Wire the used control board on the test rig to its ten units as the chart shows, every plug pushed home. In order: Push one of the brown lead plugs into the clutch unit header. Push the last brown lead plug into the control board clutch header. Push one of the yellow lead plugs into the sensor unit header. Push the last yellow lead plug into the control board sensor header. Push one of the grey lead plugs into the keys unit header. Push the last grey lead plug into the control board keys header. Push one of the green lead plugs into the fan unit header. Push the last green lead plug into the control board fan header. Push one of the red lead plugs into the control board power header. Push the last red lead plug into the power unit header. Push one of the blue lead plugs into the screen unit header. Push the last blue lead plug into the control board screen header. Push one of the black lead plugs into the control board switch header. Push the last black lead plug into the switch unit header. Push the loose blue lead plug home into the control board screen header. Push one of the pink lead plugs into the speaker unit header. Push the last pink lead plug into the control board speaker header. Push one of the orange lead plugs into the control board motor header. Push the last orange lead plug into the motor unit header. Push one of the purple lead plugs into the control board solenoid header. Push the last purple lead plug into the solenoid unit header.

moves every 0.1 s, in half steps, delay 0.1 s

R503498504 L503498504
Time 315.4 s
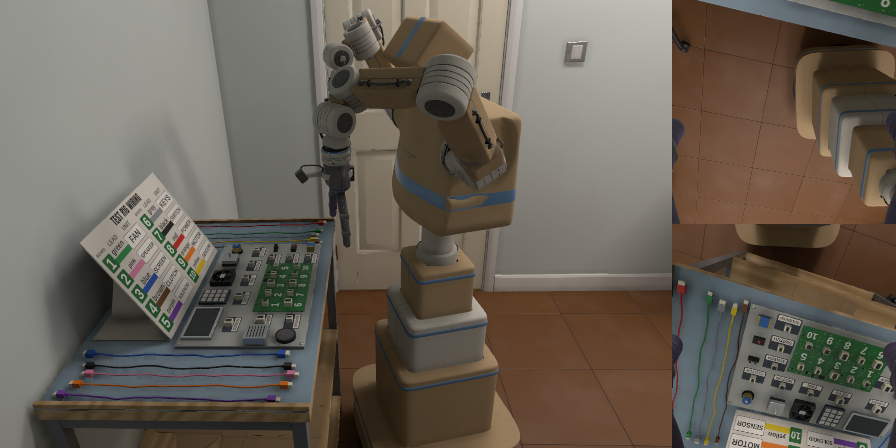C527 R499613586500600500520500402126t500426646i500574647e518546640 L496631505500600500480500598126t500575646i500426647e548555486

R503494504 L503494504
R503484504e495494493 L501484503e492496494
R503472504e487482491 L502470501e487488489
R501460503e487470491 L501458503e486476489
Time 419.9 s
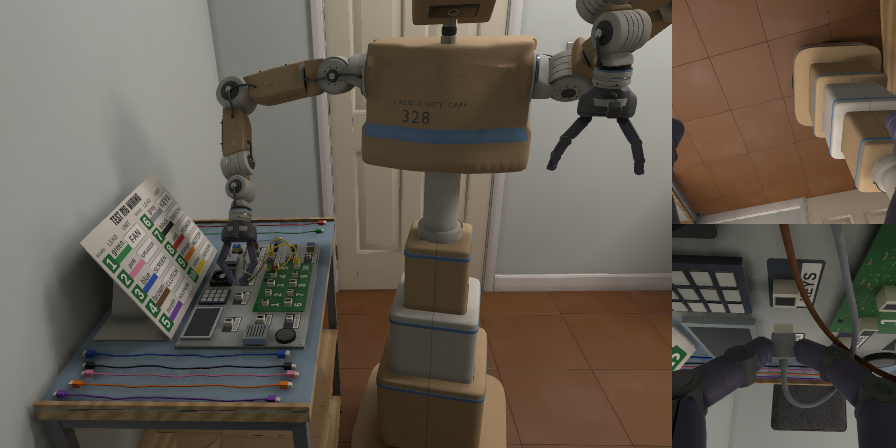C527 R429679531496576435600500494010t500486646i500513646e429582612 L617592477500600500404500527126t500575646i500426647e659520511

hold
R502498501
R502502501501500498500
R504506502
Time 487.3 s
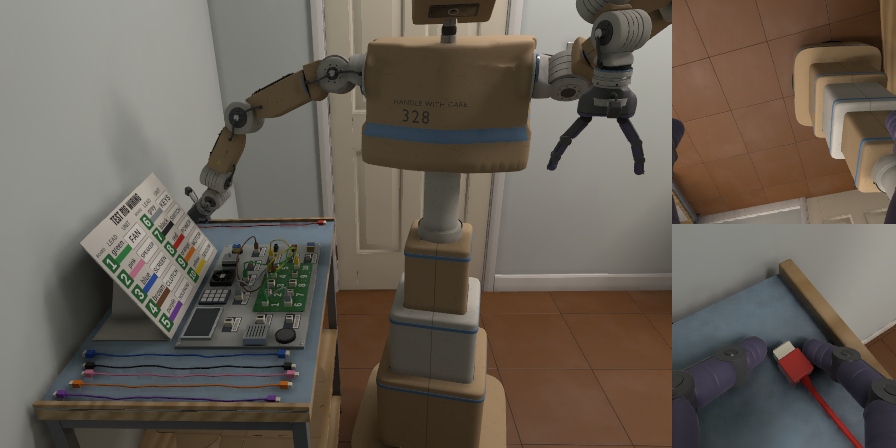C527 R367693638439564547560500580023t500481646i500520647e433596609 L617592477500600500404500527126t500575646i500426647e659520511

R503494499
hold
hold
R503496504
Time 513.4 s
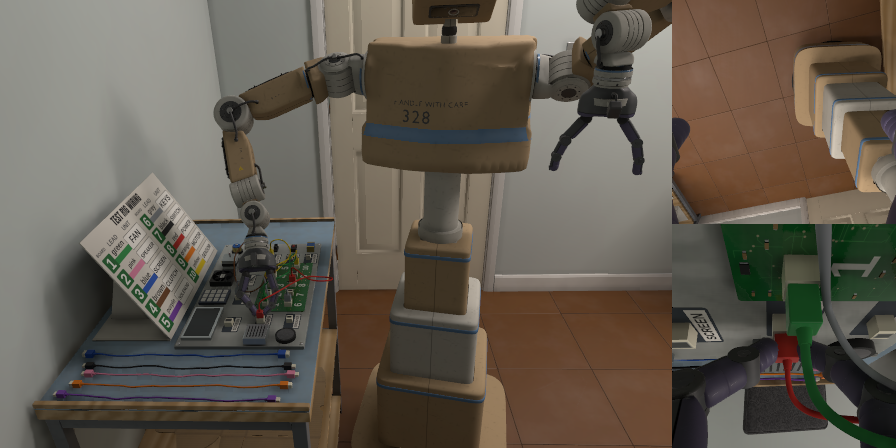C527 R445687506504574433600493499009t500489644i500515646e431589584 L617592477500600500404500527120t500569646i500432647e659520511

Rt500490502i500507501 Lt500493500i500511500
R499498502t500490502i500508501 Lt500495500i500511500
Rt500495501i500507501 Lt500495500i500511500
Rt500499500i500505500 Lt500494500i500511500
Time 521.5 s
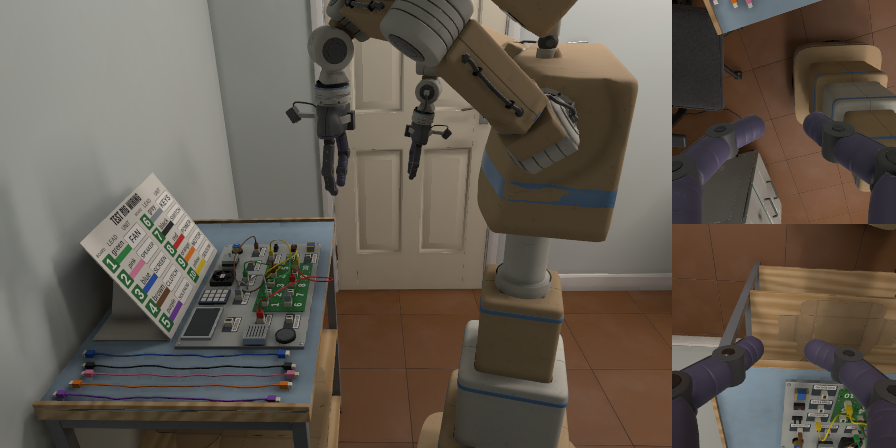C527 R550638599482598502492501400026t500479646i500521647e583550641 L495592471500600500534500594024t500521646i500480647e529520426

B503534412
B502532416
B502532416
B503532418
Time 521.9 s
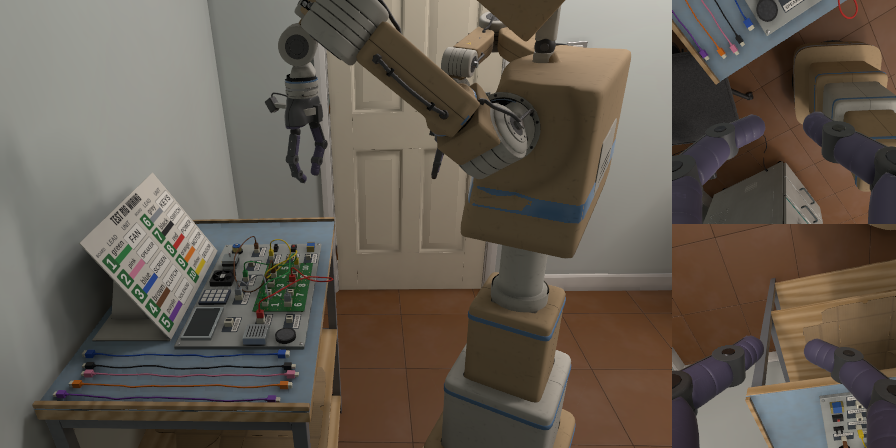C527 R568639598483598506467500405026t500479646i500521647e610550630 L481592487500600500556500583024t500521646i500480647e503520435

B503531421
L501498498 B502529424
B502528426
B502527429
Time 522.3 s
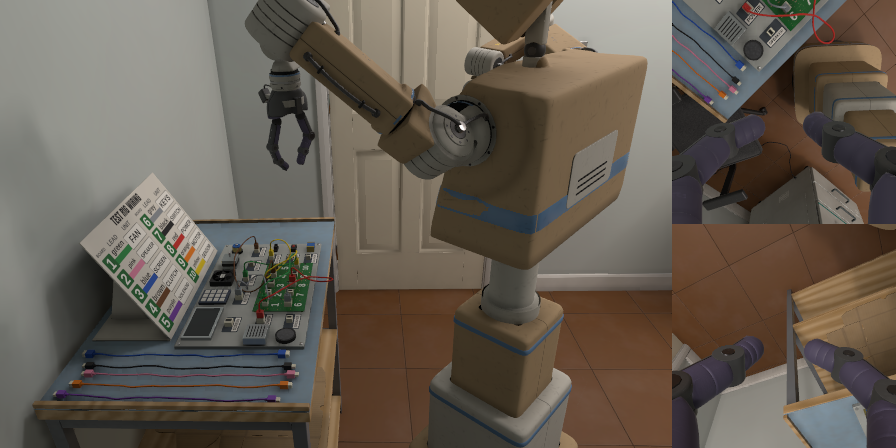C527 R582639593485598510447501415026t500479646i500521647e631550614 L473592505500600500573500568024t500521646i500480647e482520449

B502527430
B501524436
B501524438
B501522442
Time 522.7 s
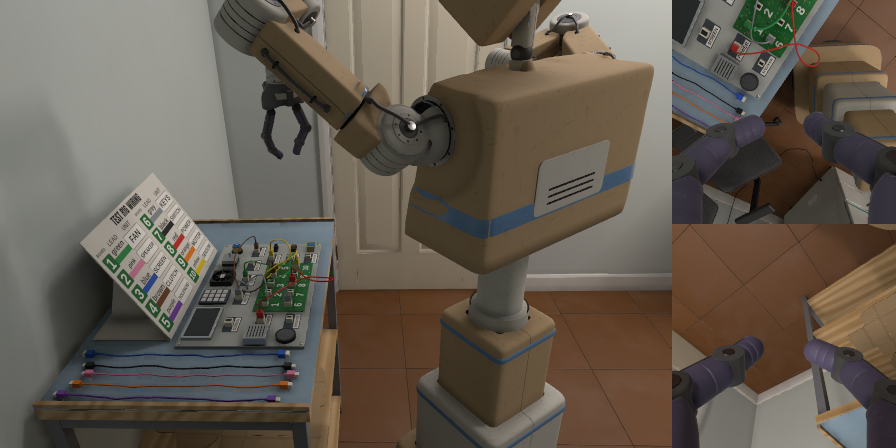C527 R594639586487598513431501428026t500479646i500521647e647550597 L470592521500600500586500552024t500521646i500480647e467520465

B502521446
B501520448
B501518453
B501517456
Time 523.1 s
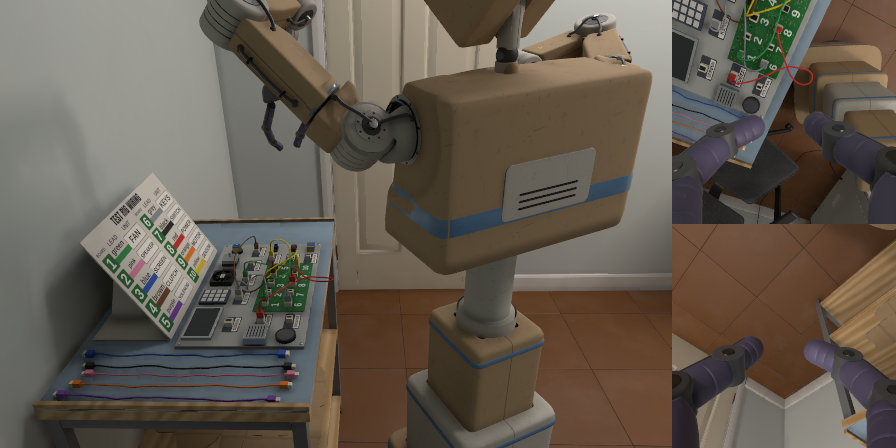C527 R602639579490598514420501439026t500479646i500521647e656550581 L469592534500600500593500538024t500521646i500480647e458520480

B501516460
B500514464
B500512469
B500511473
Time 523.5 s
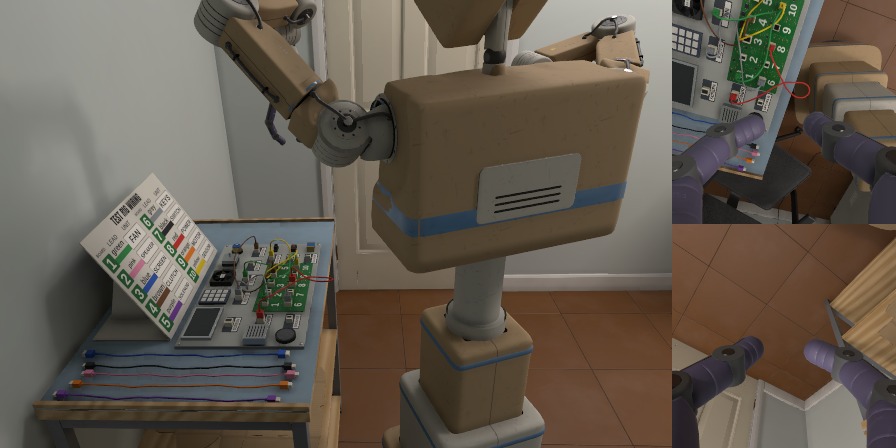C527 R607639573491598516414501449026t500479646i500521647e661550568 L470592544500600500596500527024t500521646i500480647e452520491

B501509477
B501507481
B500505485
B500503491
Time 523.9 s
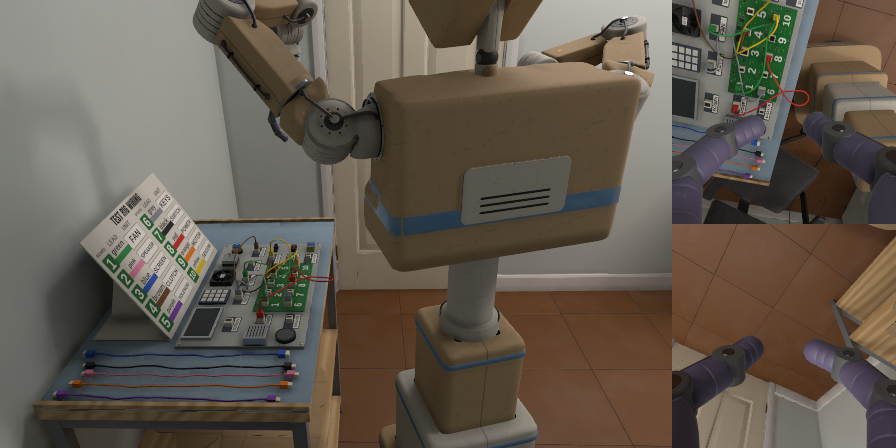C527 R610639569492598516411501454026t500479646i500521647e663550561 L471592549500600500598500521024t500521646i500480647e450520499

B500502496
hold
hold
hold
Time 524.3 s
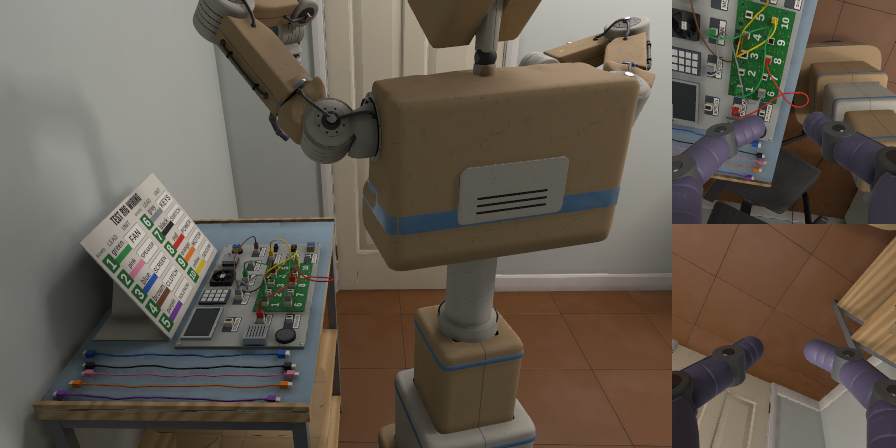C527 R610638568493598516410501455026t500479646i500521647e664550559 L471592550500600500598500520024t500521646i500480647e449520500

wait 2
L504502497
L507510499499500497500
L511518501499500493500
L513524500498500490500e485528517
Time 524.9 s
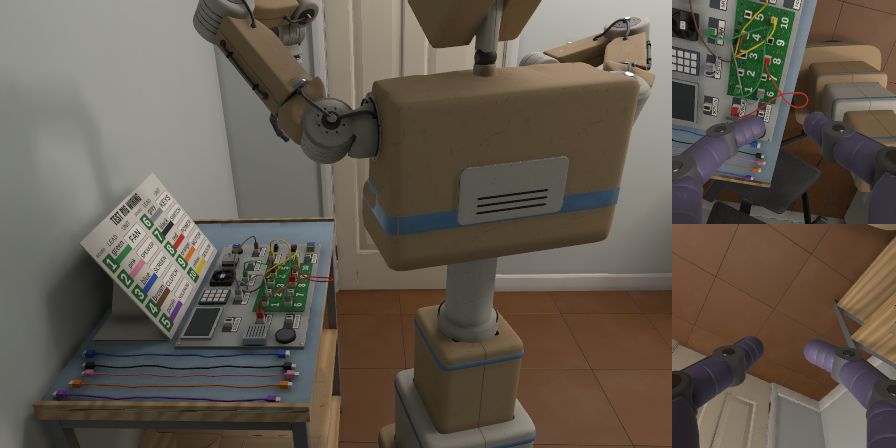C527 R610639569493598516410501455026t500479646i500521647e664550559 L472593550501600500598499520024t500521646i500480647e449520501

L518532500497500488500e481538522
L521540499496500485500e478544523
L524544501495500482500e476548522
L527550500494496479500e474556521
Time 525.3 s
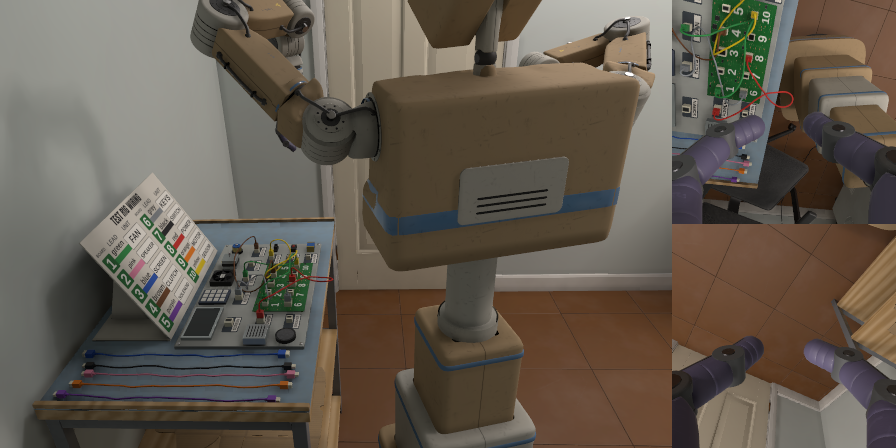C527 R610639569493598516410501455026t500479646i500521647e664550559 L476601551511599497598490520024t500521646i500480647e443530505

L528554498495494478500e471566519
L528556493496492476500e467574513
L526556493496488476500e468576507
L524558492494484475500e469580500
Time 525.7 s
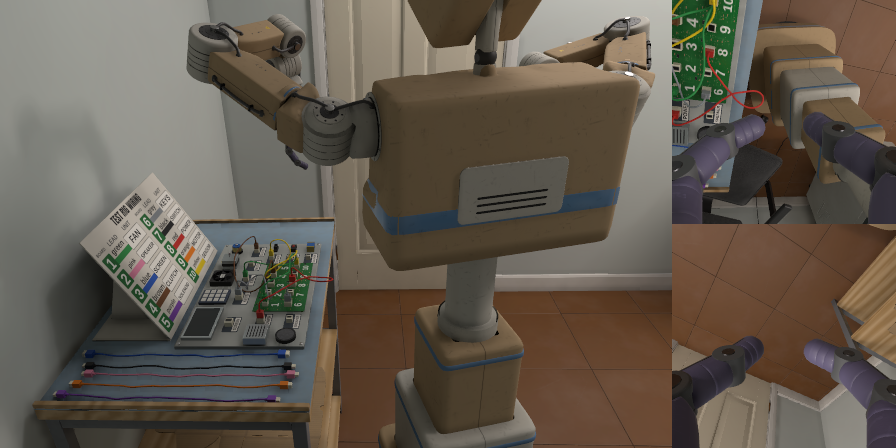C527 R610638569492598516411500455026t500479646i500521647e664549559 L482611551524597494595478524024t500521646i500480647e438540507

L520560490494480475500e469584491
L515562487494476475500e468584480
L508560484494472477500e472582471
L498560481493466479500e471584459
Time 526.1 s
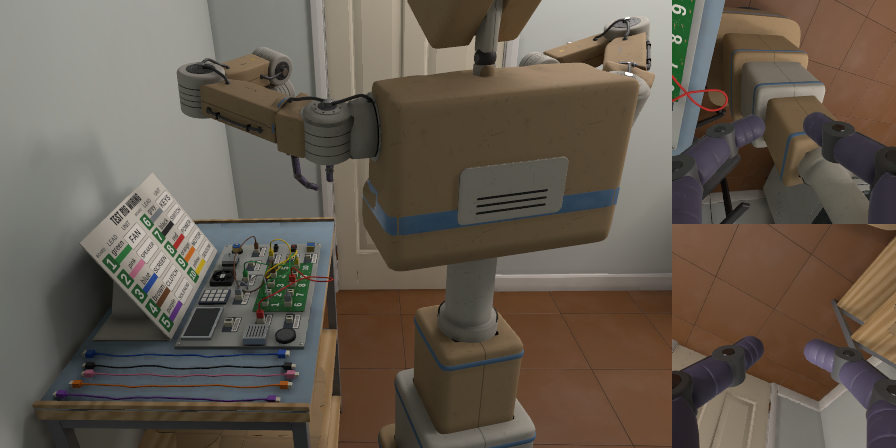C527 R610639569493598516411501455026t500479646i500521647e664550559 L486624549542591494585463538024t500521646i500480647e432557505

L488560479491464482500e476582453
L478560476492460485500e476568439
L468562471489458490500e480558437
L457560466489456495500e482548431
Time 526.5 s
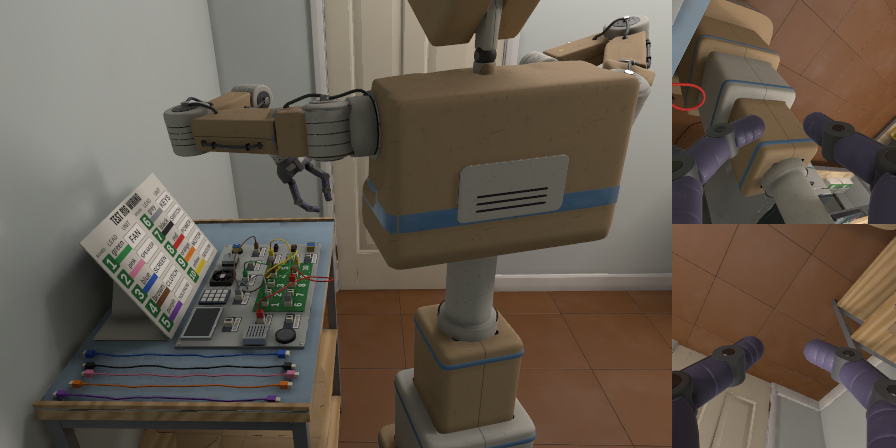C527 R610638569493598516411501455026t500479646i500521647e664549559 L484637546554584501567456560024t500521646i500480647e426573495

L446558460489454499500e485538426
L435556455487456505500e489522423
L427552449487456509500e490508429
L423544444487460514500e492494434
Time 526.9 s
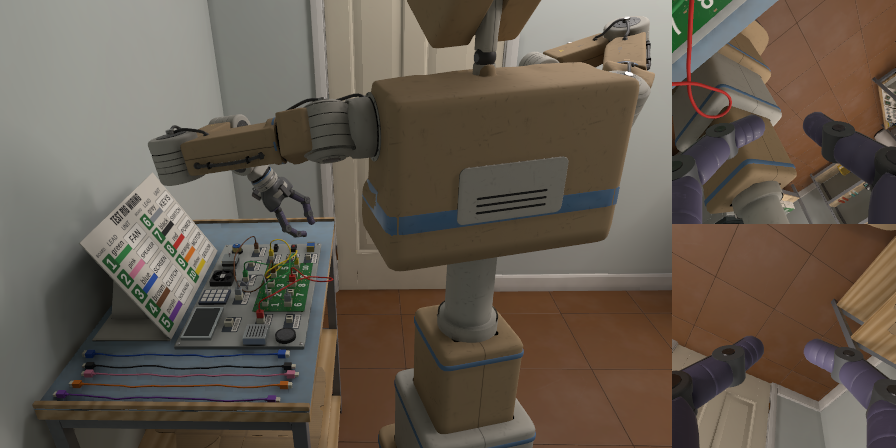C527 R610639568493598516411501455026t500479646i500521647e664550559 L473650538553584511543462582024t500521646i500480647e423581479

L419538438486462520500e494484439
L415532436485464522500e496476449
L415524436486468524500e498468454
L420514441488472525500e501462467
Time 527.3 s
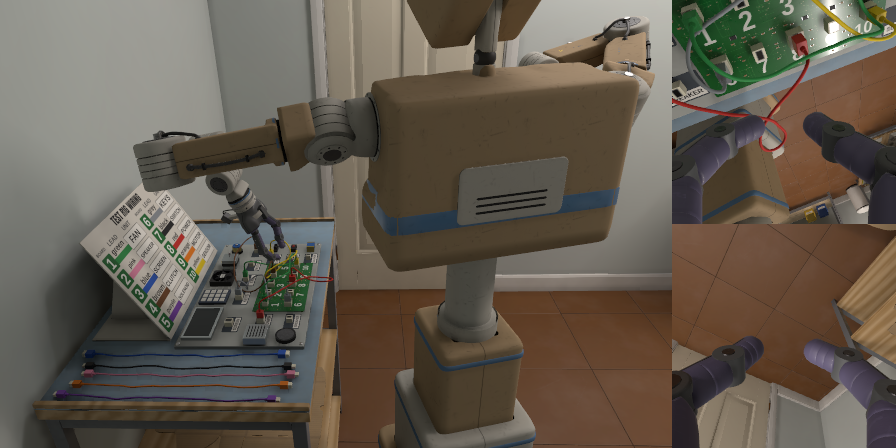C527 R610638568493598516410501455026t500479646i500521647e664550559 L455659527539591515522475594024t500521646i500480647e421577466

L423506444487476527500
L428500451487482527500
Re497500501 L434496457489486528500e500462496
L442492463490488526500e501460503
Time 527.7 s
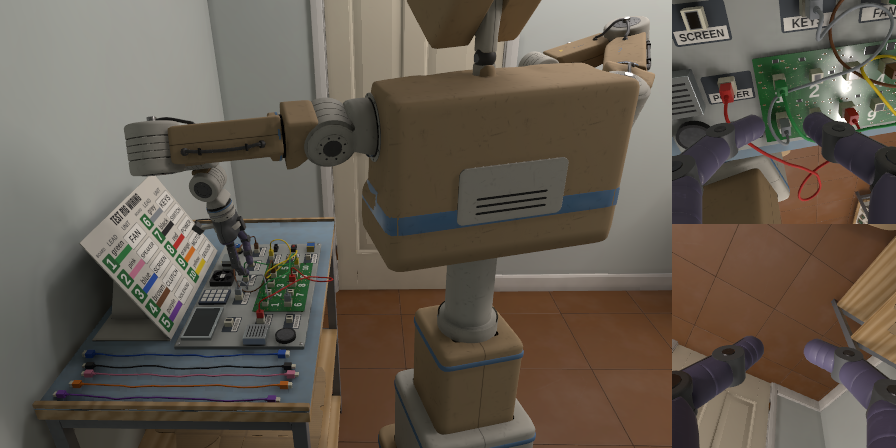C527 R610638568493598516411501455026t500479646i500521647e664550559 L438662516519597512509487599024t500521646i500480647e421568460

L451490469490492524500e501460512
L457488479491496522500e500466513
L466486483493498519500e502472519
L472488489494498517500e501476516
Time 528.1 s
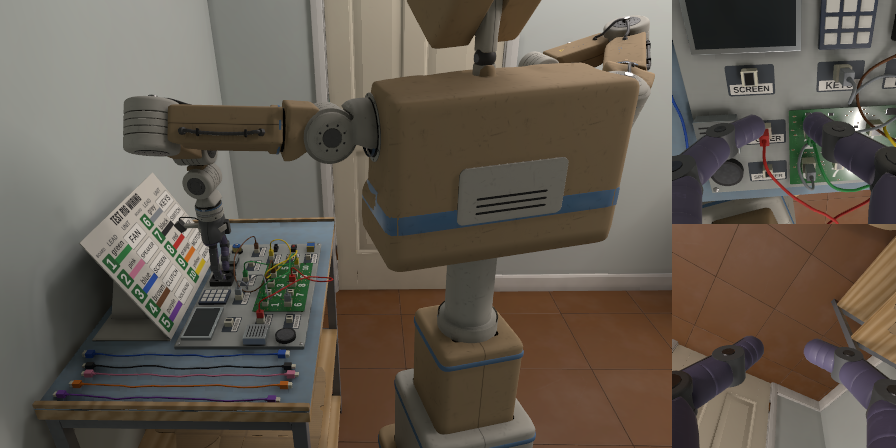C527 R610638568493598516410501455026t500479646i500521647e664549559 L426660510502600506504494600024t500521646i500480647e421559461

L479490492497500516500e502478519
L485492495497502512500e502482523
L490492497497502510500e502488519
L492492498498502508500e502490519
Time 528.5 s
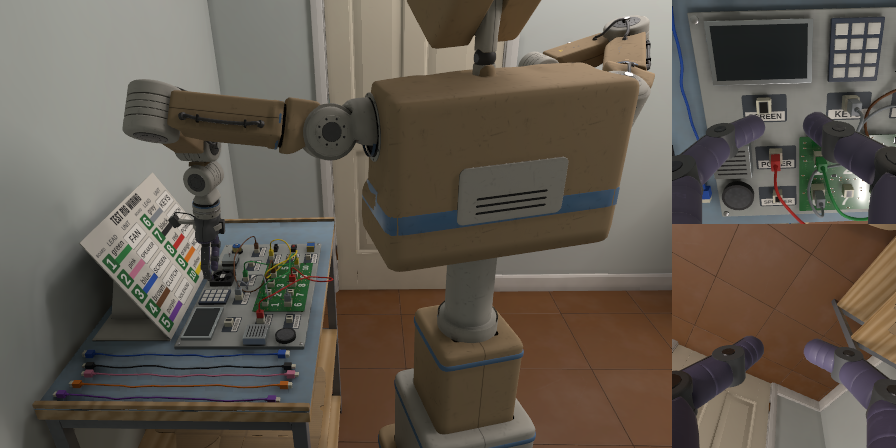C527 R610638568493598516410501455026t500479646i500521647e664549559 L420659508491600502504498600024t500521646i500480647e422554465

L496494498499502506500
L498494499
L501496498499500502500
L501496498
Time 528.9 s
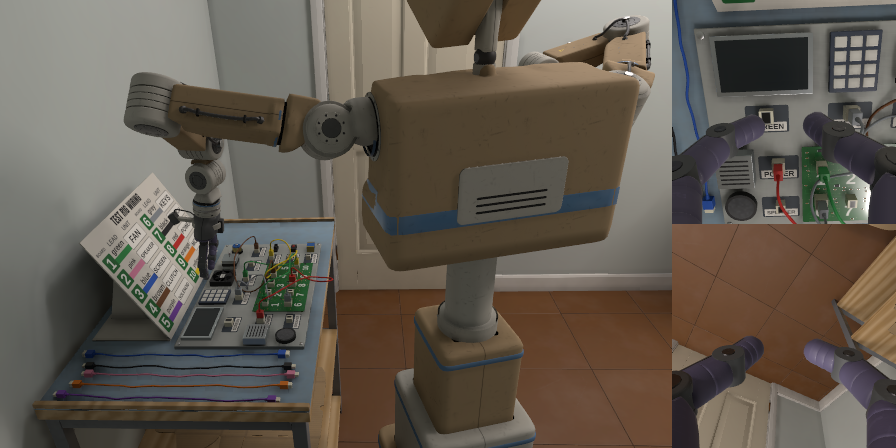C527 R610638569493598516410501455026t500479646i500521647e664549559 L419659509487599501506500600024t500521646i500480647e422553467

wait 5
L504496497
hold
hold
L491490482t500501500
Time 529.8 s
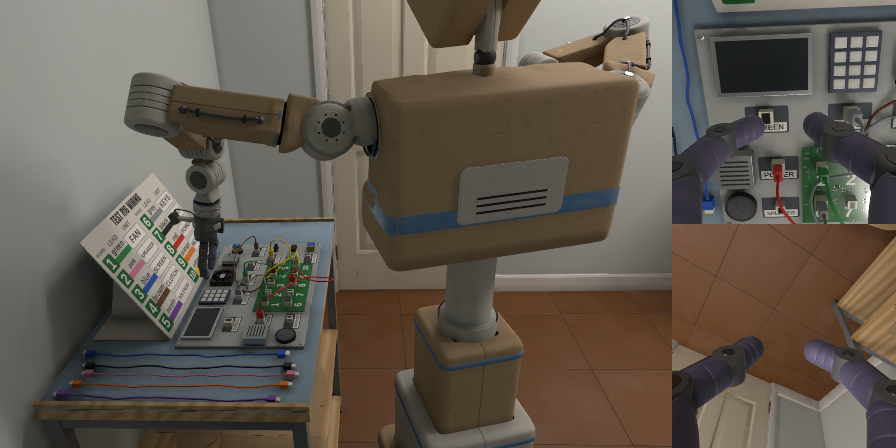C527 R610638568493598516410501455026t500479646i500521647e664549559 L419659509486599501506500600024t500521646i500480647e422553468

L478486467501502503500
L468488451501502507500
L461492434501504512500
L454496417500504518500
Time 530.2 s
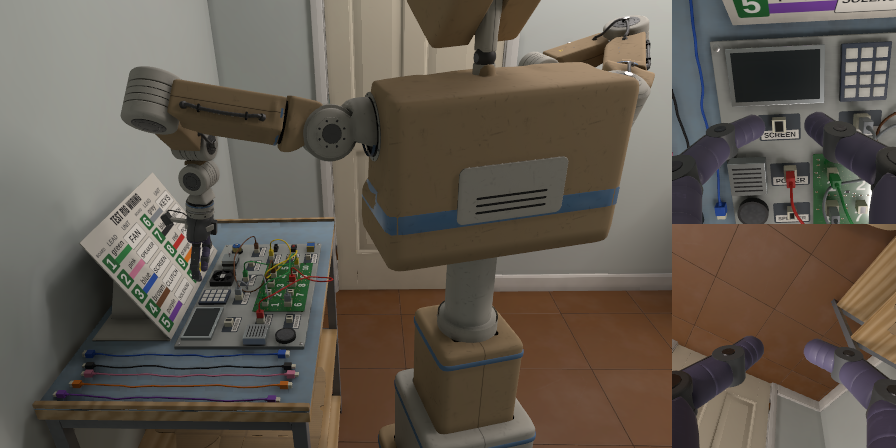C527 R610638568493598516411501455026t500479646i500521647e664549559 L414657503484599501506500600025t500522646i500480647e423549464

L451496405500506522500
L446498396502508528500
L440500395505508531500
L428508407506508534500
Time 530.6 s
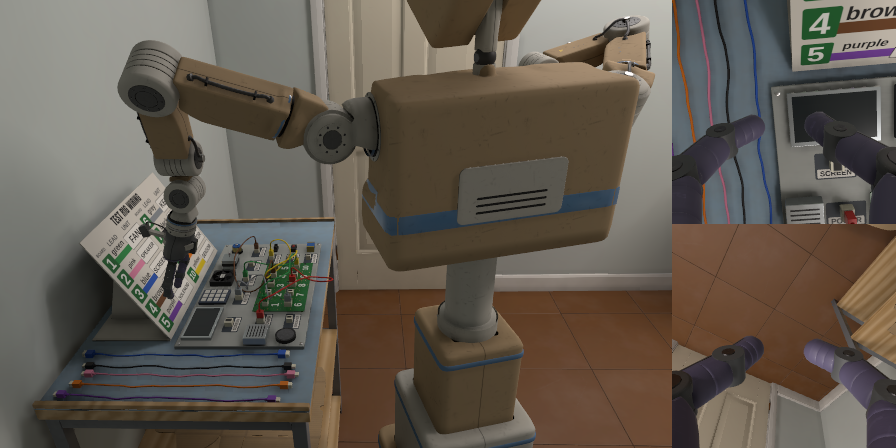C527 R610638569493598516410501455026t500479646i500521647e664549559 L403657485470595503511500599025t500522646i500480647e427540458

L412516426505510536500
L400528458505510536500
L393538483507510537500
L393546501507510535500
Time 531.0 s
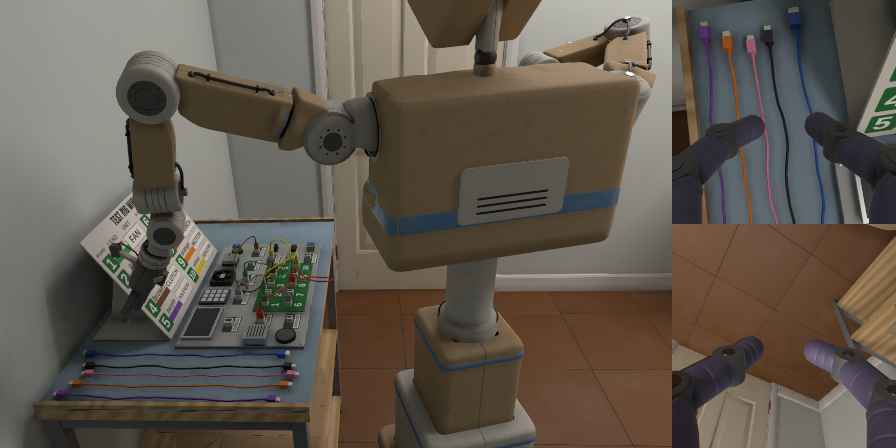C527 R610638568493598516411501455026t500479646i500521647e664550559 L384661470448585509517500598025t500522646i500480647e426544454

L402550510507508532500
L417554520507506528500
L436556527505506522500
L454556531505504518500
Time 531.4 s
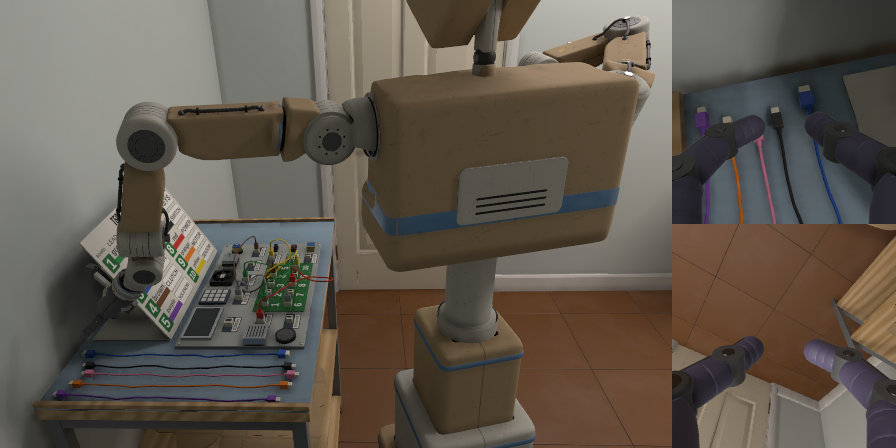C527 R610638568493598516411501455026t500479646i500521647e664550559 L363671472432571516523500597025t500522646i500480647e422564454

L469550532503502512500
L483540525
L490532520501500503500
L497516512
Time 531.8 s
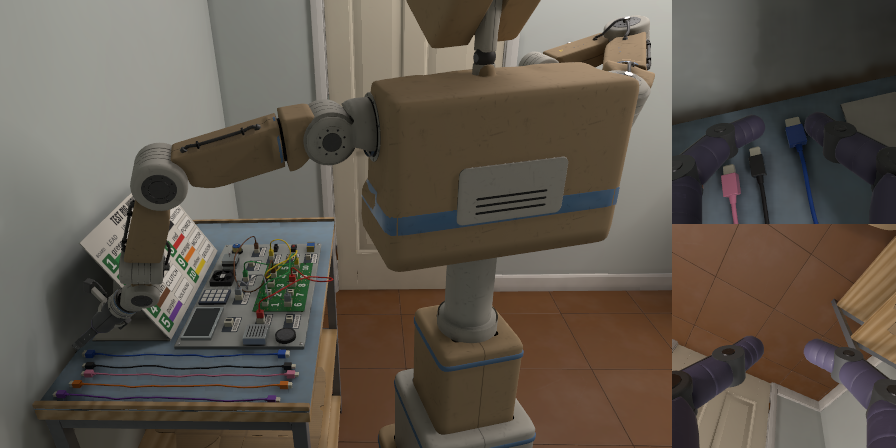C527 R610638568493598516411501455026t500479646i500521647e664550559 L354681478426565519526501597025t500522646i500480647e423581456

L501504503502500501500
L503498499
hold
hold
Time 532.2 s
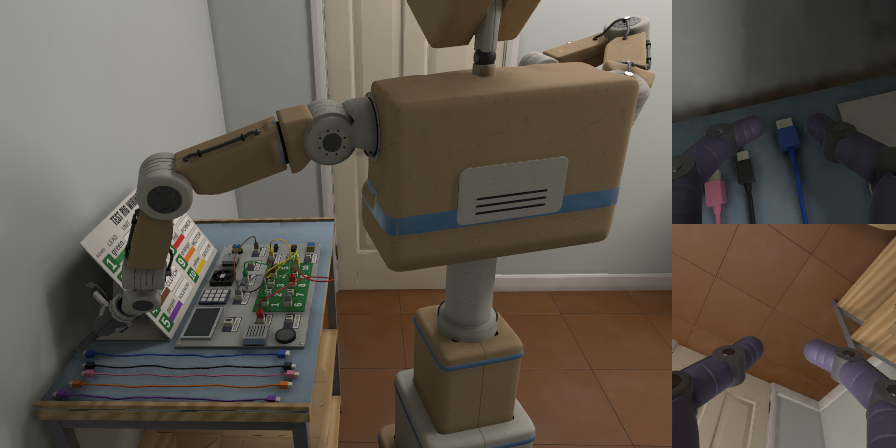C527 R610638568493598516410501455026t500479646i500521647e664550559 L353684480426564520526500597025t500522646i500480647e424585456

hold
hold
L502496501
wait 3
L504510502500496500500t500497499i500504499
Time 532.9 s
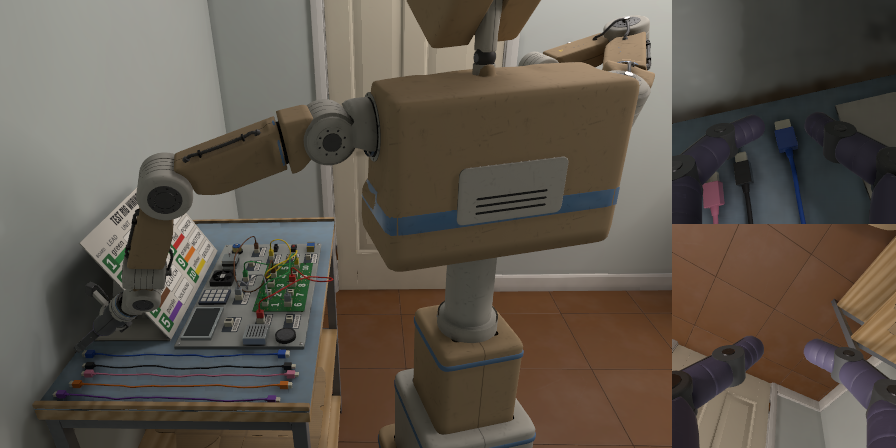C527 R610638568493598516411501455026t500479646i500521647e664550559 L353684481426564520526500597025t500522646i500480647e424585456

L503522504500490500500t500492497i500511496
L505526504500490500500t500496499i500505499
L505524503500492500500t500501501i500498501
L504522502
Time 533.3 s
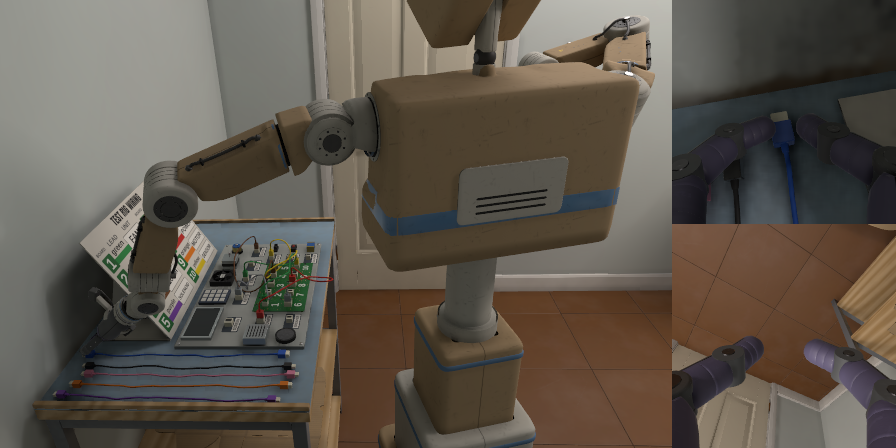C527 R610638569493598516410501455026t500479646i500521647e664550559 L354689481425564516521500598013t500516644i500487645e425589458

L504518502
L503508504
L504502506
L504498506
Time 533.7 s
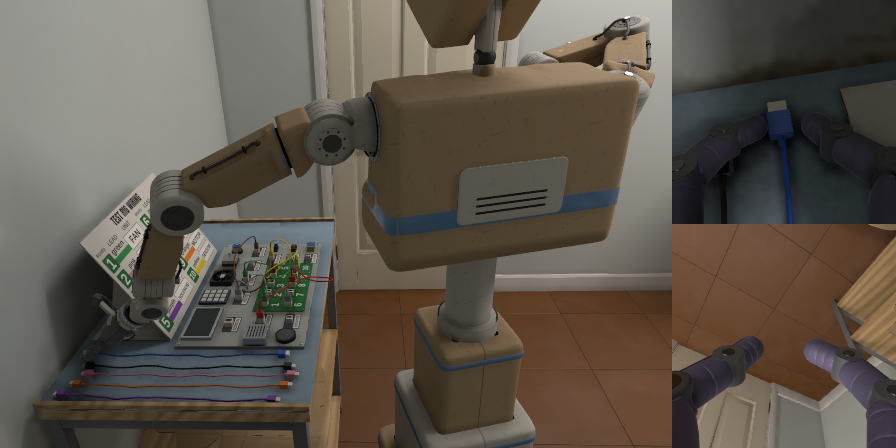C527 R610638568493598516410501455026t500479646i500521647e664550559 L354692482425564515519500598021t500519646i500482646e426594459

L504500502
hold
hold
hold
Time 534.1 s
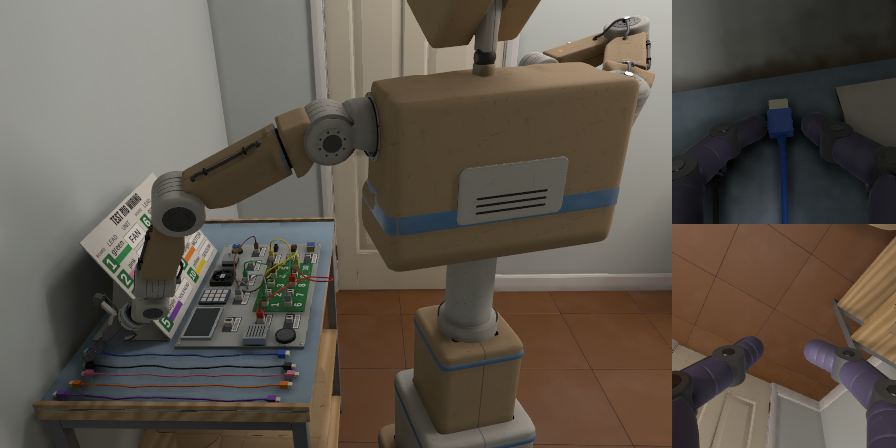C527 R610638568493598516410501455026t500479646i500521647e664550559 L354693483425564515519500598021t500519646i500482646e426595459

Lt500495500i500505500
hold
Lt500495500
Lt500495500i500505500
Lt500494497i500510496
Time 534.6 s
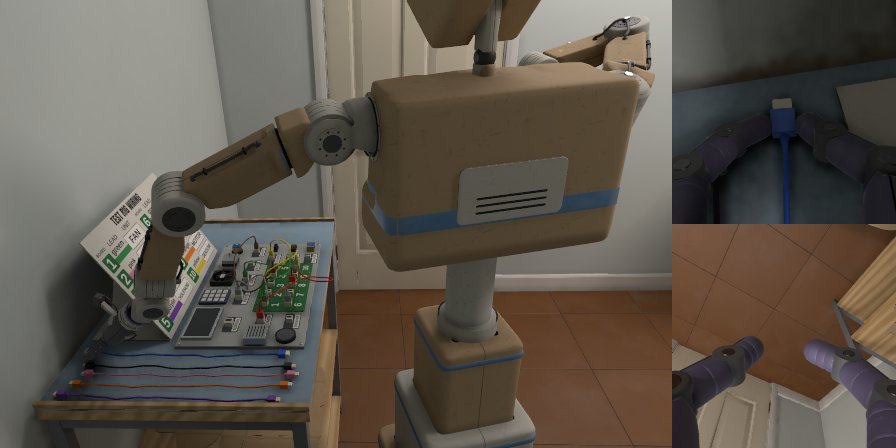C527 R610638568493598516410501455026t500479646i500521647e664550559 L354693483425564515519500598014t500515646i500485647e426595459

Lt500482491i500527486
Lt500472483i500540473
Lt500470482i500542470
Li500542470
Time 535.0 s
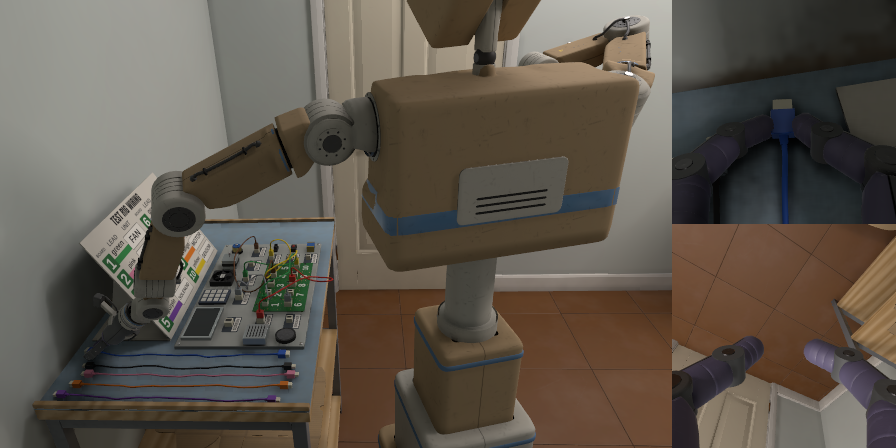C527 R610638568493598516410501455026t500479646i500521647e664550559 L354693483425564515519500598009t500513645i500487646e426595459

hold
L504486495
L507470490500498500500
L514456476498492495500
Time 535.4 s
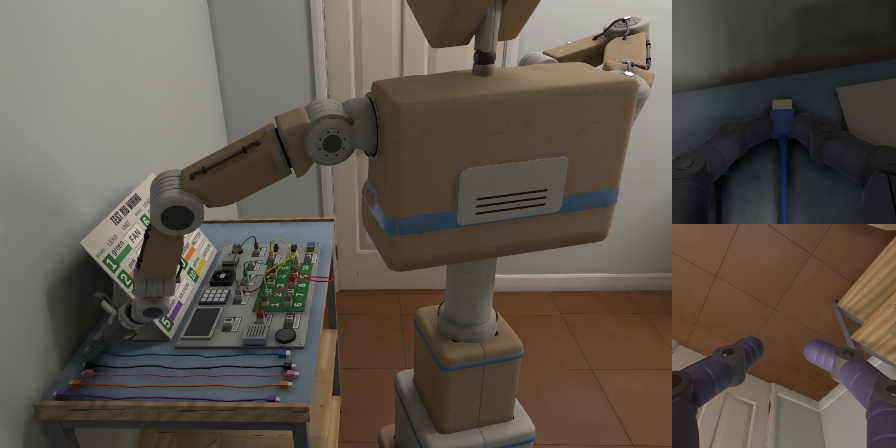C527 R610638568493598516411501455026t500479646i500521647e664550559 L354691482425564515519500598009t500512645i500487646e426594459

L525450459498484486500
L536446444498474477500
L550446438498466468500
L563446444501460462500
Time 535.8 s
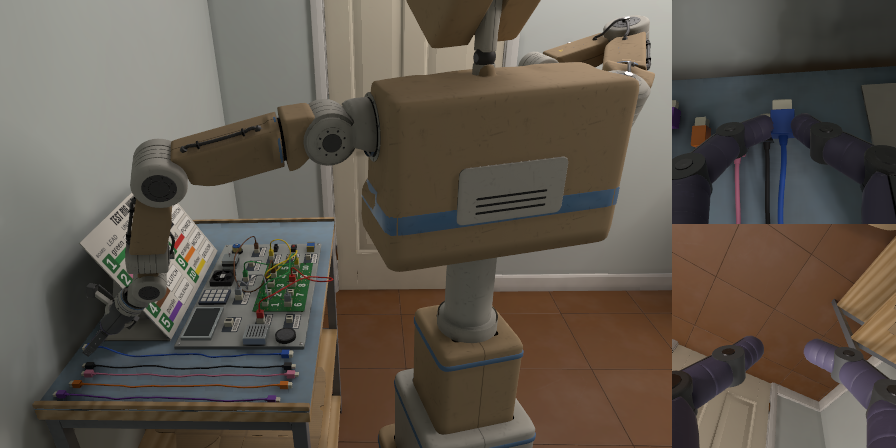C527 R610638568493598516410501455026t500479646i500521647e664550559 L360682473432573504506500600009t500512645i500487646e422579456

L571448459502456459500
L573454473505456458500
L573458482508456457500
L575460488511454459500
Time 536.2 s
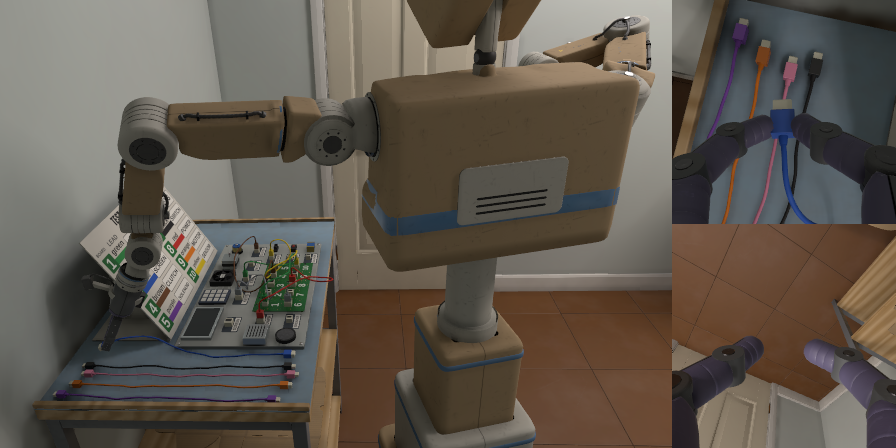C527 R610639569493598516410501455026t500479646i500521647e664550559 L375673466455589490476499597009t500512645i500487646e422561455

L574462494515454461500
L571466501517456461500
L570472512520456463500
L568478524524456465500
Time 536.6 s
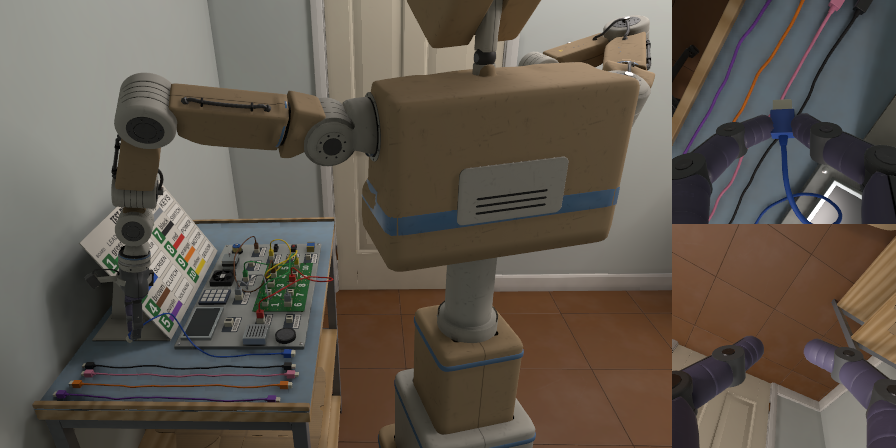C527 R610638568493598516411501455026t500479646i500521647e664550559 L390666465484598491447499585009t500512645i500487646e424551452

L563486535527456467500
L559492544529456468500
L557494552532456471500
L555496556535456475500e507514468
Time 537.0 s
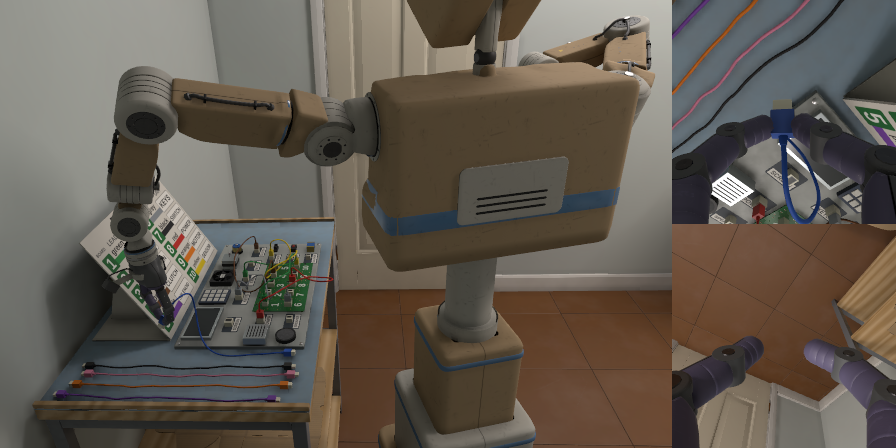C527 R610638568493598516410501455026t500479646i500521647e664550559 L403664474506599508423500564009t500512645i500487646e426548449

L556498559536456477500e508514466
L559498562536456480500
L562498564539456484500
L566508566540458486500
